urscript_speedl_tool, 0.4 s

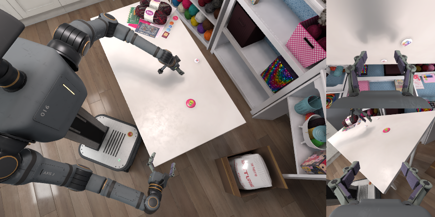R 5 971 69, 24 43 87, 85 34 -41, 106. L 102 1027 638, 40 88 26, -50 -3 87, 75. Camera 1832, 0 94 33, 100 0 0

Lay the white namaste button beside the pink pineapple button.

speedl(in_tool([0.000, 0.000, 0.000, 0.00, 0.00, 0.00]), a=5) # right
rq_move(0) # right
speedl(in_tool([-0.014, 0.148, 0.041, -0.05, -0.30, -0.18]), a=5) # left
rq_move(75) # left
